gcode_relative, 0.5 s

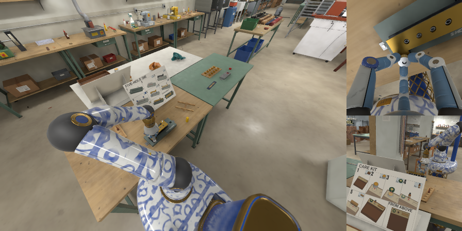R 359 -106 73, 0 0 -100, -83 -56 0, 18, tips 0 -17 146, 14 8 146, -16 8 146. Base. Camera -7 95 760, 44 -48 -76, -74 -68 0

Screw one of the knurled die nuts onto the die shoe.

G91 G1 X0.7 Y-0.2 Z-0.5 A0.1 B-0.1 C-56.4 S2.6
